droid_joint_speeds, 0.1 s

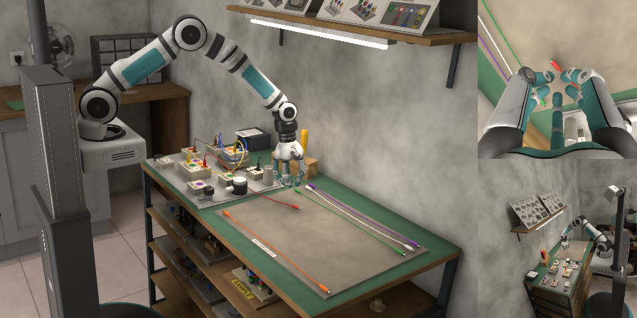R joints 23 46 88 -13 38 -118, 628 -277 107, 7 -18 -98, -24 95 -19, 28, tips 0 -22 147, 21 -7 147, 13 18 146, -13 18 147, -20 -7 147. Torso joints 750. Base. Camera -353 -1459 817, 50 78 -38, 85 -53 2

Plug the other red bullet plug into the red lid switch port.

[0.04, 0.31, -0.16, 0.01, -0.15, -0.57, 0.82, 0.000, 0.000, 0.000, 0.000, 0.000, 0.000, 0.000, 0.000, 0.000, 0.000, 0.000, 0.000, 0.000, 0.000, 0.000, 0.000, 0.000, 0.000, 0.00]
